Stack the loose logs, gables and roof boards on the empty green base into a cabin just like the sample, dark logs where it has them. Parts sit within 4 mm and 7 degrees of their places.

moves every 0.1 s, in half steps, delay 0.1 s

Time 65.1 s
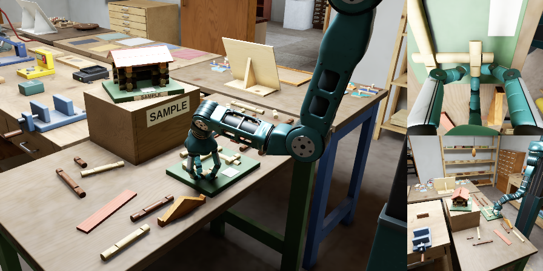C526 R500652497502600502530501405018t500482652i517510652m488507650e562596447

Rt500501500i499499500
Rt500499500i501500500
Rt500499500i501501500m499501500
Rt500498499i502501499m498501500
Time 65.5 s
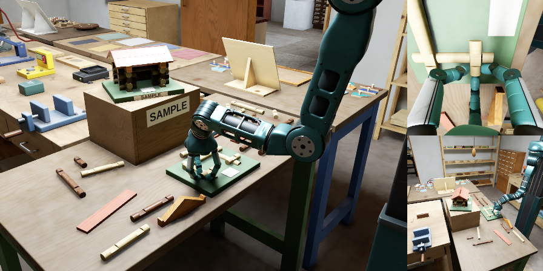C526 R500652497502600502530502405020t500481653i518510653m487507650e562596447

Rt500498499m497502500
Rt500498500i502501500
Rt500498501m497502501
Rt500496501i502501501m495503502
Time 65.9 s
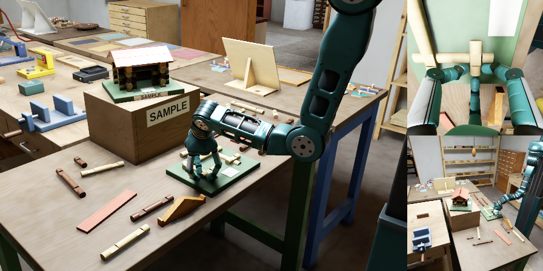C526 R500652497502600502530502405025t500478652i520511652m485509650e562596447

R499494499t500496500i503502500m494504502
R497488497
R497482497m497502501
R497474497500498500500
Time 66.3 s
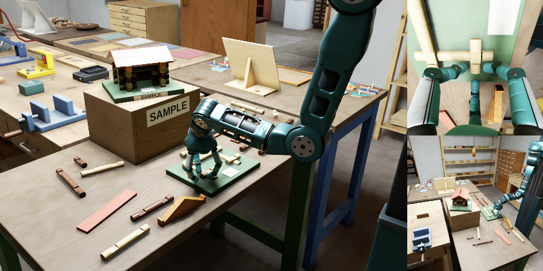C526 R499650496502600502530502405035t500474652i523513652m479512652e561596447

R483464485500494500500m499501500
R465460469500490500500t500497500i502501500m497502500
R441466449499486501500t500496500i503502500m496502500
R423476430497480500500
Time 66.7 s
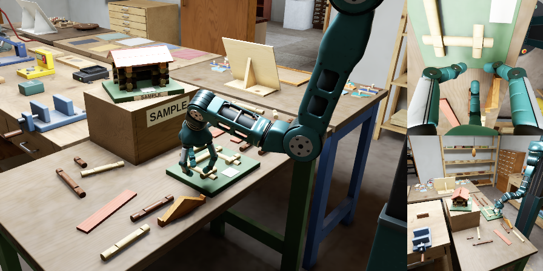C526 R494643492502600503535502406038t500473652i524514652m477513652e560596447

R415484416497476500500
R415490410497476500500
R421496404497476500500
R426498399499476501500
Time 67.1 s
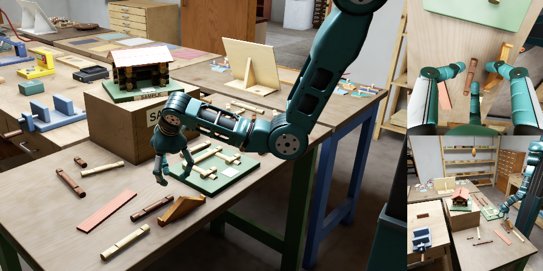C526 R476640473502600502551501414043t500470652i526515652m474515652e549594446

R434500392497474503500
R441502388497474503500
R448508387499476501500
R455512388499476501500
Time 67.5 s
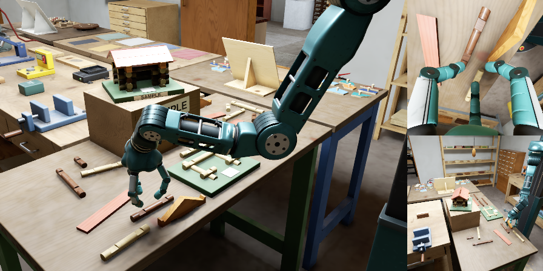C526 R462640450501600501566500425043t500470652i526515652m474515652e540590440

R466518403497480503500
R475522424496484501500
R486524453497490500500
R494522476
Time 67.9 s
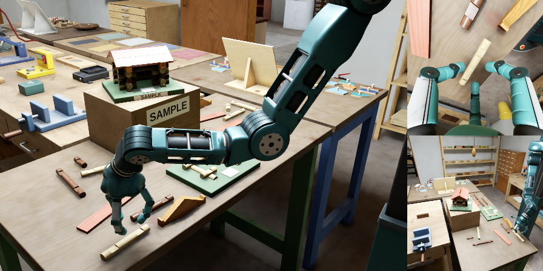C526 R455645430501600500576500435043t500470652i526515652m474515652e533587433

R497516491499498501500
hold
hold
hold
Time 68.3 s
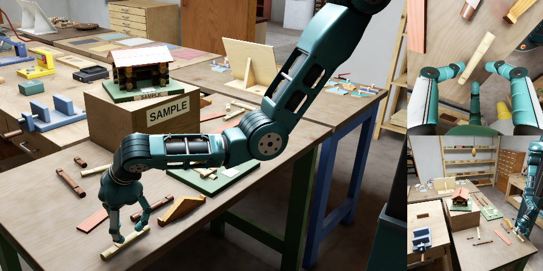C526 R454647428500600500577500436043t500470652i526515652m474515652e532586432

R503518503
R501536504500502500500
R501540504
R500534503
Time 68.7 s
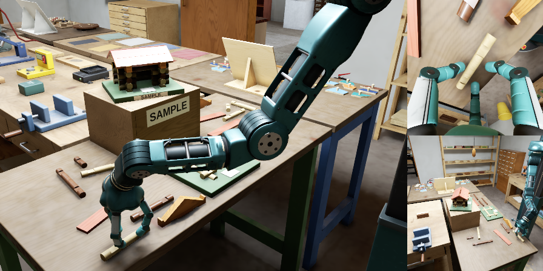C526 R454652429500600500576500436043t500470652i526515652m474515652e532586432

R500526500
R499514499t500503500i498499500m502499500
R500506500t500508500i493496500m507496500
Rt500511500i490494500m510494500
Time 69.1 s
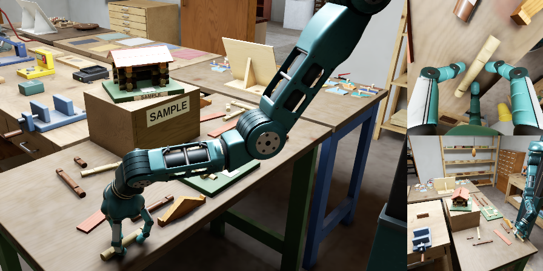C526 R454657429500600500576500436041t500472652i525515652m475514652e531586432

Rt500502499i497498499m503498499
Rt500504498i495497498m506497497
Ri497498498
Rt500506499i496498499m504497499
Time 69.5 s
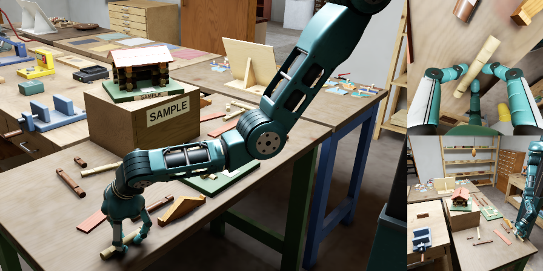C526 R454657429500600500576500435027t500477652i519511651m482511651e531586432

Rm502498500
hold
Ri498498499m502498499
Rt500505498i498498499m502498499
R500498500
R500490500i498497499m502498499
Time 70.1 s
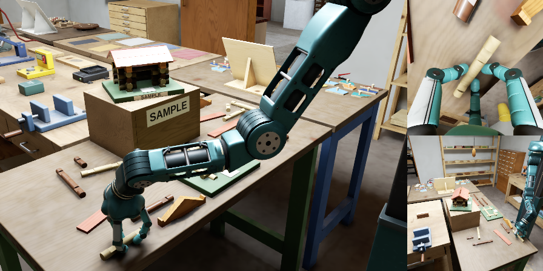C526 R454657429500600500576500435026t500477653i518511652m482510652e531586432

R500478503i498497499m502497499
R503462511500506500500i498497499m502497499
R506450527500514500500i498497499m502497499
R515448557500530500500i498497499m502497499
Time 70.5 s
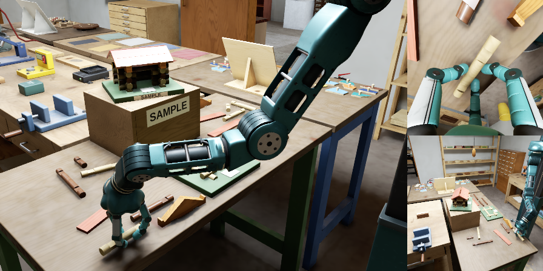C526 R454652430500600500575500434026t500477653i518511652m482510652e532586432

R525456587501544499500i499497499m501497499
R528468605501554499500i499497499m501497499
R532480613500560500500i499497499m501497499
R539490614500562500500i499496499m501497499
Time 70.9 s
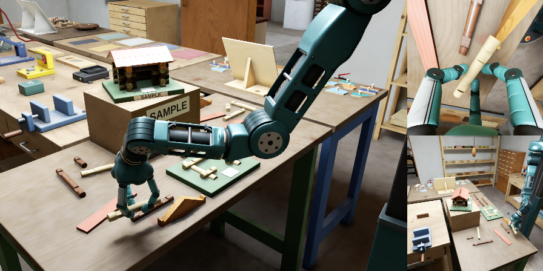C526 R459643447499600500552500415026t500477653i518511652m482510652e534588438

R545494612500562497500i499496499m501497499
R551498609501562499500i499496499m501497499
R557500606501562499500i499496499m501497499
R564500602501564499500i499496499m501497499
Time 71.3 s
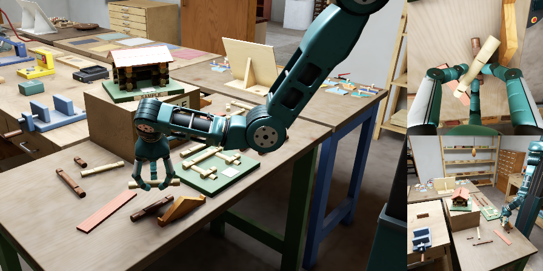C526 R469641471499600499508499400026t500478653i518511652m482510652e536589446

R568500601501564499500i499496499m500497499
R574504595501562499500i499496499m500497499
R574508590501558499500t500506497i499496499m501497499
R566508575501550499500i499496499m501497499
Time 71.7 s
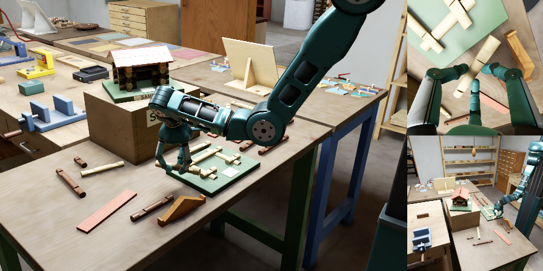C526 R483642493499600500461499408027t500478653i518511652m482510651e539589454

R554510559501540499500i499496499m501497500
R537512539501528499500i499496499m501497500
R521512522500516500500i499496499m501497500
R510508510i499496499m501497499
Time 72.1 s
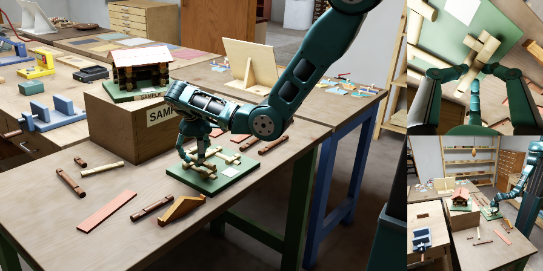C526 R495644507499600500435500424026t500478652i518511652m482510652e541589460

R503502503501502499500i499496499m501497499
Ri499496499m501497499
Ri499496499m501497499
R500502500i499496499m501497499
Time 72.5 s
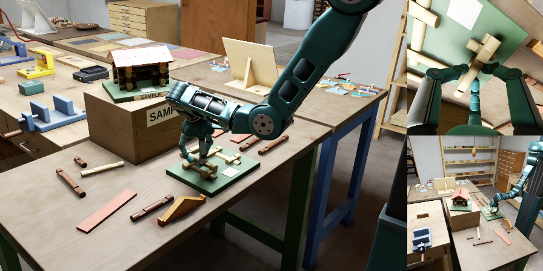C526 R497645508500600500432500427026t500478652i518511652m482510652e541589460

R500510500500498500500i499496499m501497499
R501516501i499496499m501497499
R501516501499498499500i499496499m501497499
R500510500i499496499m501497499
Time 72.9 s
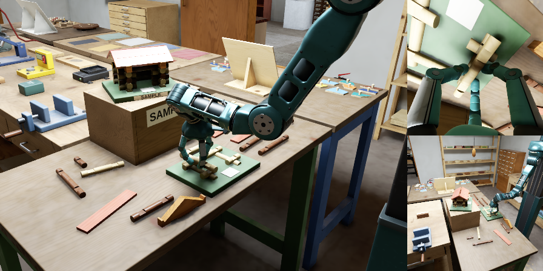C526 R497647508500600500433500426026t500478652i519511652m482510652e541589460

R500506500i499496499m501497499
R500504500i499496499m501497499
R500502497i499496499m501497499
Ri499496499m501497499
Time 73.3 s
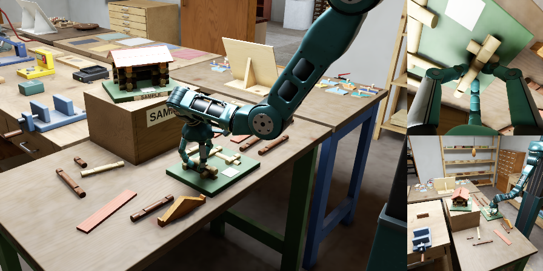C526 R497649508500600500433500426026t500478652i519511652m482510652e541589461

R501500499i499496499m501497499
R503500503i499496499m501497499
R501500504i499496499m501497499
R498500504i499496499m501497499
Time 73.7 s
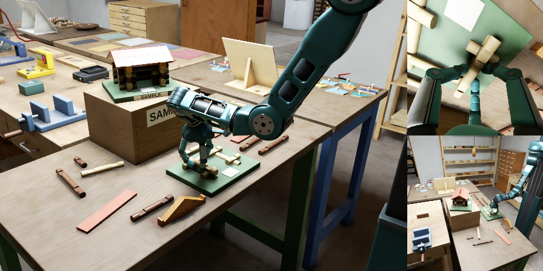C526 R497649508500600500433500426026t500478652i518511652m482510652e541589460

R496502501i499496499m501497499
R496502498i499496499m501497499
R497502497i499496499m501497500
R501504499i499496499m501497500
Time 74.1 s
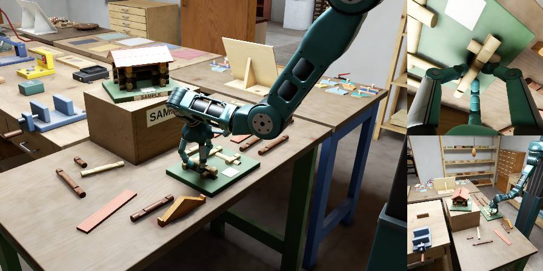C526 R496649508500600500433500426026t500478652i519511652m482510652e541589461

Ri499496499m501497499
Ri499496499m501497499
Ri499496499m501497499
Ri499496499m501497499
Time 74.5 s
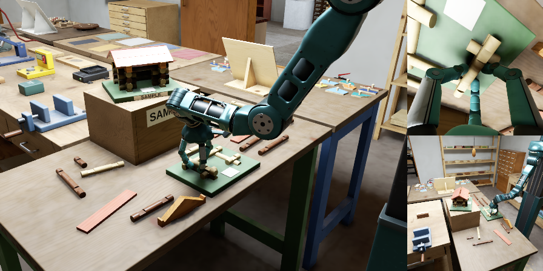C526 R497650508500600500433500426026t500478652i518511652m482510652e541589461

Rt500504499i499497500m500497500
Rt500501500i500499500m500499500
Rt500499500i501500500m499500500
Ri501501500m499501500
Rt500499500i502501500m498501500
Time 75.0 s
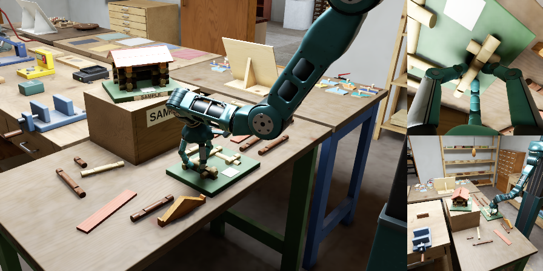C526 R497650508500600500433500426028t500476653i519511652m482511652e541589461

Rt500498500i502501500m497501500
Ri502501500
Rm498501500
Rt500499500i502501500m497502500
R499496499t500497500i504502500m496503500
R499490499
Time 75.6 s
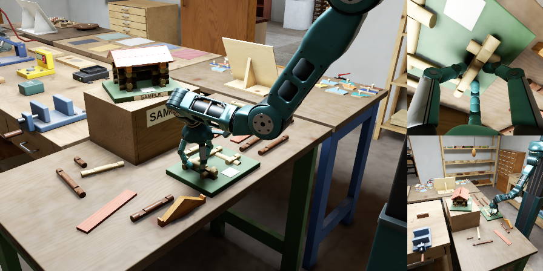C526 R497650508500600500433500426034t500474653i522512652m478513652e541589461

R499484499t500497500
R500480500
R506468503501500501500
R514458509501502501500
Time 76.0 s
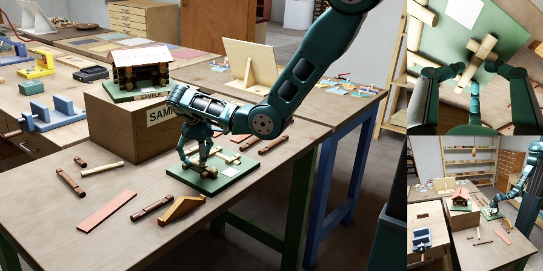C526 R496646508500600500433500426042t500470653i525514652m475515652e541589461

R538462522506502503500
R557472534510502502500
R560486537511504503500
R550498532508504503500
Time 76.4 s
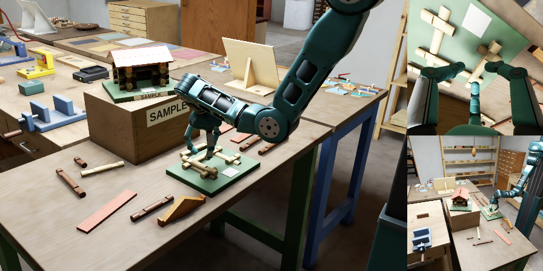C526 R504639512499600504432502427042t500470653i525514652m475515652e546591460

R536504524507502502500
R522506515
R510504507503500500500
hold
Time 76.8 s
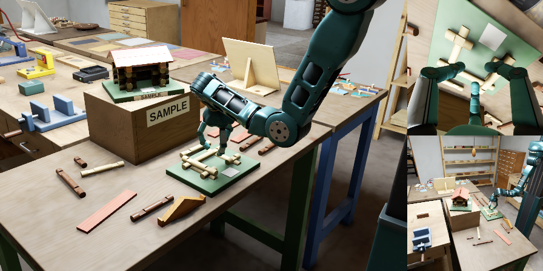C526 R512639518497600509431504428042t500470653i525514652m475515652e552593458

hold
hold
B500500508
B500500522
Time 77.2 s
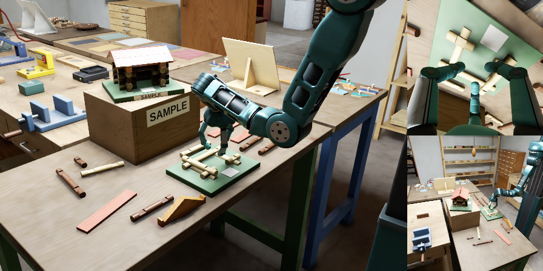C526 R512639518497599510431505427042t500470653i525514652m475515652e552593458

R499500499 B500500537
B500500550
R497500497 B500500561
B500500569
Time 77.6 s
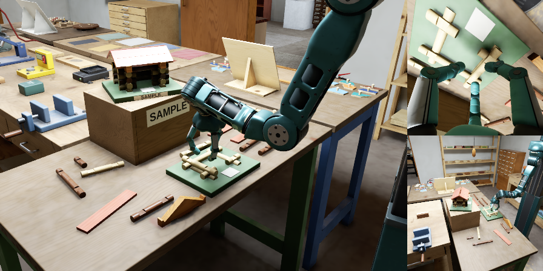C526 R502639508496599509440505420042t500470653i525514652m475515652e550593454

B500500572
B500500570
B500500566
B500500558
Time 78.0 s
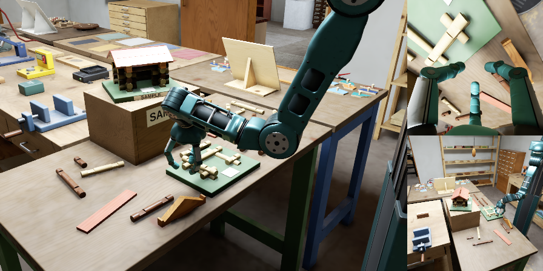C526 R487639487494599508458505409042t500470653i525514652m475515652e545593446

B500500548
B500500535
B500500520
R502500501 B502500505
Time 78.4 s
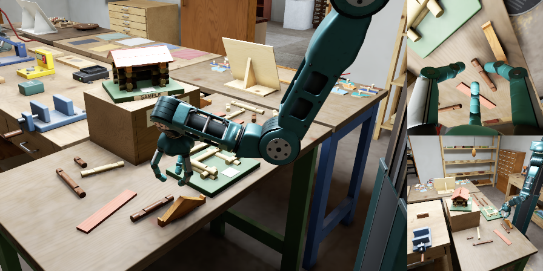C526 R480639473493599508471505405042t500470653i525514652m475515652e543593439

R503500503 B509500495
B520500490
B531500487
B541499483
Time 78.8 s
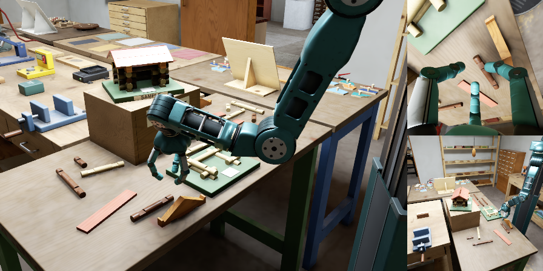C526 R477638476492599508470505405042t500470653i525514652m475515652e539593440

B550499479
B557499478
B562499477
B565499474
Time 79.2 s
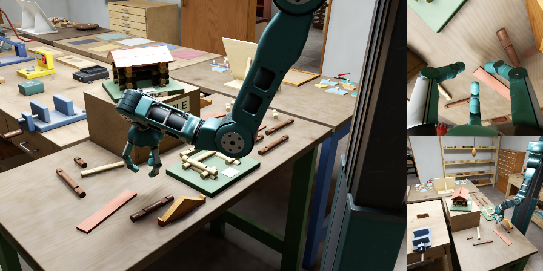C526 R454639489493599508463505407042t500470653i525514652m475515652e513593449

R499500503 B566498473
B566498473
B563499477
B558499479
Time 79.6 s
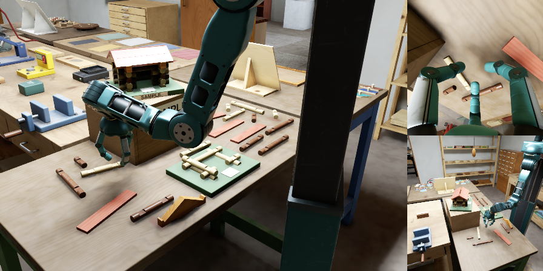C526 R431639506494599508456505410042t500470653i525514652m475515652e487593461

B552499479
B543499482
R504498498 B533499488
B523500492
